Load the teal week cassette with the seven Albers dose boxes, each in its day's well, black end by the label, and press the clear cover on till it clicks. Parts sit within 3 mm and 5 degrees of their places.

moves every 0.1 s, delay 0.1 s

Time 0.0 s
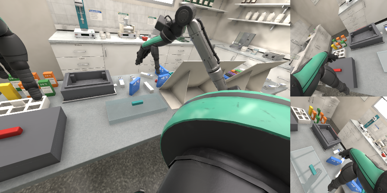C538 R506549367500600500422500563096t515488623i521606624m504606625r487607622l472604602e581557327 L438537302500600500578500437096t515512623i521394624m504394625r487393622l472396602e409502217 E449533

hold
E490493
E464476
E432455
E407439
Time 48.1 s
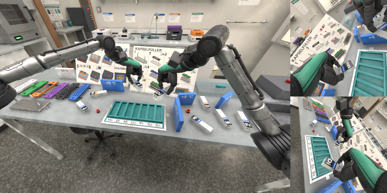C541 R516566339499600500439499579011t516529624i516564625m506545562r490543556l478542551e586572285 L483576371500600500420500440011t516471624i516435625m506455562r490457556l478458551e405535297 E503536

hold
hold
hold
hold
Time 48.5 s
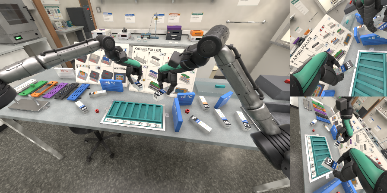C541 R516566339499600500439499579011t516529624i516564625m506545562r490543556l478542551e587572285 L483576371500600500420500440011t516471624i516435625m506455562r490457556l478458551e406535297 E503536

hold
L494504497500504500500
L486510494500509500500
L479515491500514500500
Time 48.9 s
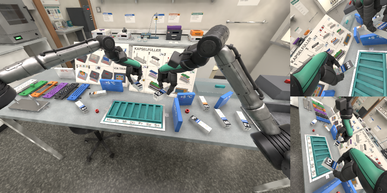C541 R516566339499600500439499579011t516529624i516564625m506545562r490543556l478542551e587572285 L482577371500600500419500441011t516471624i516435625m506455562r490457556l478458551e405536297 E503536

L477517489500517500500
L475518489500517499500
L475519489500517499500
L475519489500518500500
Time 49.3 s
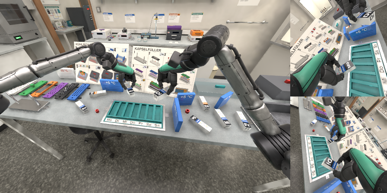C541 R516566339499600500439499579011t516529624i516564625m506545562r490543556l478542551e587572285 L473584367500600500408500461011t516471624i516435625m506455562r490457556l478458551e400541293 E503536

L474519489500518500500
L474519489500517500500
L475519489500517500500e495505496
L475518490500517500500
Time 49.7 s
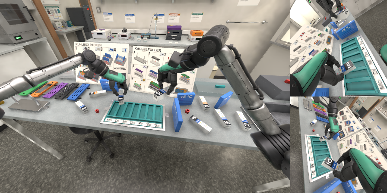C541 R516566339499600500439499579011t516529624i516564625m506545562r490543556l478542551e587572285 L461593361500600501401500488011t516471624i516435625m506455562r490457556l478458551e395546289 E503536

L477517490500516500500
L481514491499513500500
L486510494499510501500
L493505497500506501500
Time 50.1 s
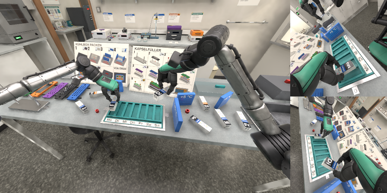C541 R516566339499600500439499579011t516529624i516564625m506545562r490543556l478542551e587572285 L452599358501600500400501509011t516471624i516435625m506455562r490457556l478458551e394548288 E503536

L498502499
hold
hold
hold
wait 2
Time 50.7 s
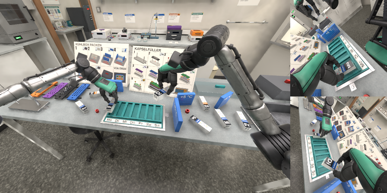C541 R516566339499600500439499579011t516529624i516564625m506545562r490543556l478542551e587572285 L450601357500600500401500513011t516471624i516435625m506455562r490457556l478458551e394548288 E503536

L501505500503500499500
L502510501506500499500
L501511500505500499500
L500508500
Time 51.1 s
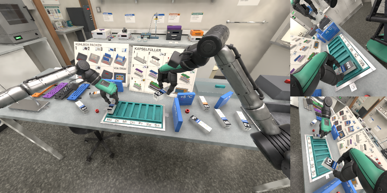C541 R516566339499600500439499579011t516529624i516564625m506545562r490543556l478542551e587572285 L451604358501600506401500513011t516471624i516435625m506455562r490457556l478458551e393550287 E503536

L500506498
L500504497
L500504498498500500500
L500505500496500501500
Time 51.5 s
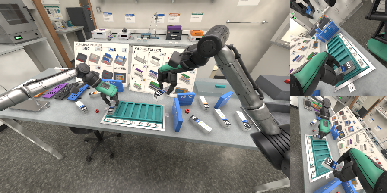C541 R516566339499600500439499579011t516529624i516564625m506545562r490543556l478542551e587572285 L451606357501600505401500513011t516471624i516435625m506455562r490457556l478458551e393551286 E503536

L500506502495500501500
L500505503496500501500
L500503502
hold
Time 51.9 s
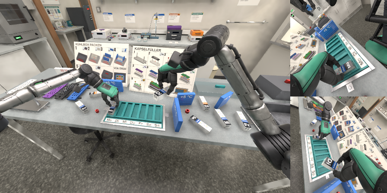C541 R516566339499600500439499579011t516529624i516564625m506545562r490543556l478542551e587572285 L451608357500600500401500513011t516471624i516435625m506455562r490457556l478458551e395552288 E503536

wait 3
Lt501494499i501506499
Lt500499500i500501500
Lt500501500i500499500
Lt500501500i500499500
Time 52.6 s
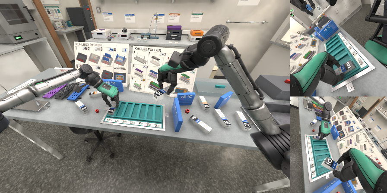C541 R516566339499600500439499579011t516529624i516564625m506545562r490543556l478542551e587572285 L451608358500600500401500513014t516473624i516433625m506455562r490457556l478458551e396552289 E503536

Lt500502500i500498500
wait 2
Lt500502500m500501504r500502504l500501503
L500497500m500502507
L500491500t499501500i499499500m500502507r500502507l501502506
R496502501500498500500 L500484500m500501507
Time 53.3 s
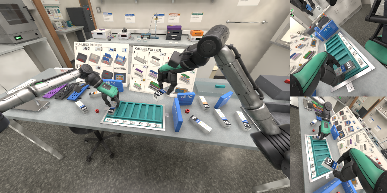C541 R516566339499600500439499579011t516529624i516564625m506545562r490543556l478542551e587572285 L451607358500600500401500513016t516475624i516432625m506456568r490459559l478459554e396551289 E503536

R488507503500495500500 L500479500m500500502r500500502l500500503
R479513506500492500500 L494475500500497500500t500501500m500500502r500500502l500500502e494488497
R473517509500490500500 L484469501500493500500m500500502r500500502l500500502e488485492
R469519510500488500500 L471471501499487500500e482487485
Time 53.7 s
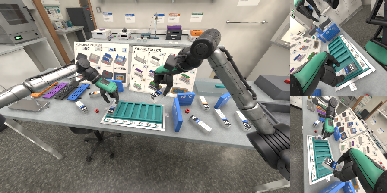C541 R510570341499600500432499574011t516529624i516564625m506545562r490543556l478542551e582573286 L449598358500600500401500510017t515476624i515431625m506457572r490459564l478460558e393547287 E503536

R467520510500487500500 L457480502499481500500r500500502e477491477
R467520510501487500500 L448488503500477500500m500499501e475493473
R467520510501487501500 L445495503500476500500e477495472
R468520511500487501500 L446501503500476500500e481498474
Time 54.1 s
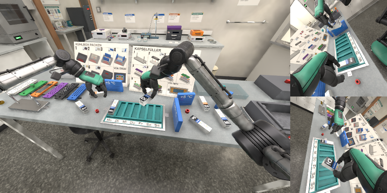C541 R498577344500600500421500562011t516529624i516564625m506545562r490543556l478542551e576574289 L434591358500600500401500486017t515476624i515430625m507457573r490460566l478461559e386544280 E503536

R468520511500487500500 L447503503500476500500e484499476
R468520511501487500500 L452505503500478500500e487497479
R468521510501487501500 L460507502500482500500
R468520511501488501500 L469507502500486500500
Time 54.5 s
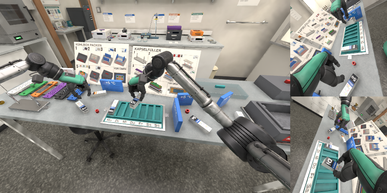C541 R484586349500600500411500545011t516529624i516564625m506545562r490543556l478542551e566574292 L412592359500600499411500454017t515476624i515431625m507457574r490460566l478461559e379543269 E503536

R468519511500488500500 L477507501500489501500
R468519511500487500500 L485506501500493501500
R469519511501487501500 L493503501
R473516509501489501500e475485506 L498500500
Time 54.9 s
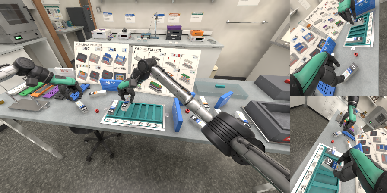C541 R471594353500600499404501528011t516529624i516564625m506545562r490543556l478542551e553571295 L401595360500600499420500440017t515476624i515431625m507457574r490460566l478461559e377543265 E503536

R479513507501492500500e482482507
R487507506501495500500e489486504
R494503503e495494502
hold
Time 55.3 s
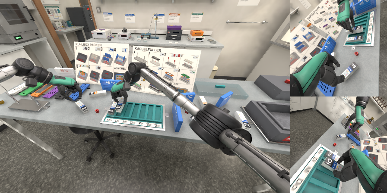C541 R461600356501600500401501515011t516529624i516564625m506545562r490543556l478542551e544565297 L401595360500600499420500439017t515476624i515431625m507457574r490460566l478461559e377543265 E503536

hold
R501499500500500501500
Rt503513496i502486495
hold
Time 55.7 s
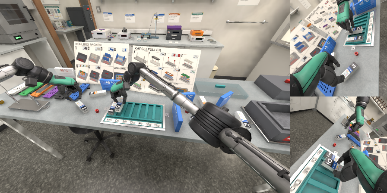C541 R461600356500600500401500515011t516529624i516564625m506545562r490543556l478542551e544564297 L401595360500600499420500440017t515476624i515431625m507457574r490460566l478461559e377543265 E503536

hold
hold
Rt500514496
hold
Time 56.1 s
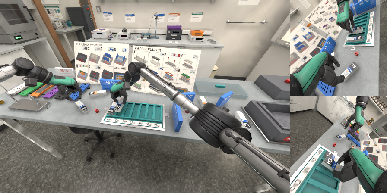C541 R461600356500600500401500514011t518528624i516564625m506545562r490543556l478542551e544564297 L401595360500600499420500440017t515476624i515431625m507457574r490460566l478461559e377543265 E503536

R499501499502499500500
R498505497505497499500e507499501
R498508496507496499500e510500501
R498508496507496499500
